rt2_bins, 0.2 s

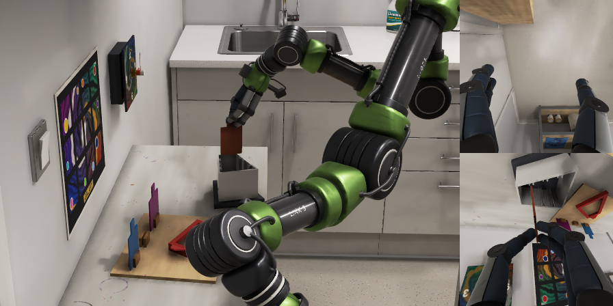R 505 -196 194, 47 28 -83, -46 89 5, 0, tips 0 -8 145, 12 8 147, -12 8 147. L 308 719 127, 0 0 -100, -100 0 0, 126, tips 0 75 145, 12 -74 147, -12 -74 147. Base. Camera 236 1572 823, 14 -92 -37, -99 -15 0

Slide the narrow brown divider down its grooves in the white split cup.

0 128 128 126 130 128 124 255 128 128 128 128 128 128 128 128 128 128 128 128 128 128 128 0 128 128 128 128 128 128 128 128 128 128 128 128
